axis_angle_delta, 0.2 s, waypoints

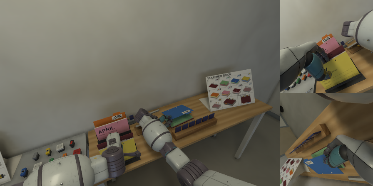R 773 -416 83, 18 -98 -9, -34 2 -94, 0, tips 22 50 152, 34 67 153, 9 66 154. L 674 22 175, 33 -3 -94, -94 10 -33, 44, tips 22 -24 153, 34 -89 154, 9 -90 154. Base. Camera 187 51 822, 77 -32 -55, -45 -89 -10

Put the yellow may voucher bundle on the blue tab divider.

right position: -0.1 -0.2 -0.1; rotation: -0.22 -0.11 0.97 0.1; thumb: 0.1 2.6 -1.2; index: -0.2 -0.9 -0.4; middle: -0.2 -1.4 -0.7
left position: 1.8 -0.2 -0.2; rotation: -0.30 -0.95 -0.02 0.1; gripper: 3.7; thumb: 0.0 -0.4 0.0; index: 0.0 0.4 0.0; middle: 0.0 0.4 0.0
base: 0.0 0.0 0.0
